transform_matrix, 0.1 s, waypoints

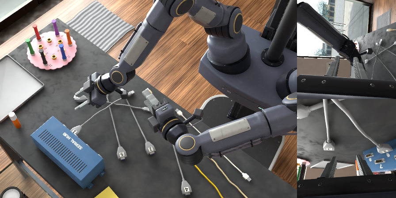R 529 -508 906, 43 -57 -69, 80 60 0, 50. L 487 -249 1092, -45 -87 -20, 4 20 -98, 34. Camera 1014 62 2070, -46 -27 -85, -53 85 2
right matrix: -0.415 0.800 0.433 0.529 0.557 0.600 -0.575 -0.508 -0.720 0.003 -0.694 0.906; gripper: 0.050
left matrix: -0.891 0.044 -0.452 0.487 0.451 0.204 -0.869 -0.249 0.054 -0.978 -0.202 1.092; gripper: 0.034

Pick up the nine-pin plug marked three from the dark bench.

right matrix: -0.274 0.923 0.271 0.496 0.652 0.385 -0.653 -0.527 -0.707 -0.003 -0.707 0.893
left matrix: -0.866 0.002 -0.501 0.503 0.501 -0.003 -0.866 -0.275 -0.003 -1.000 0.002 1.085
